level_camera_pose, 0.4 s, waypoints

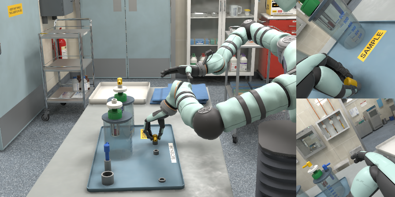R 101 417 1581, -56 24 -79, -82 0 58, 81, tips 13 -28 91, 18 107 92, 3 108 93. L 11 585 1369, 0 100 0, 99 0 -13, 14, tips 13 -24 105, 18 -50 107, 3 -49 106. Base. Camera 620, -1 30 95, 100 2 0
R525604645444524421418500558081t500500500i500500500m500500500 L503646592500600500599500487014t500500500i500500500m500500500 B500500500

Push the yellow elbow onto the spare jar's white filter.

Rt500500501 L503633592500600500599500487000t501488496i500509497m500503498
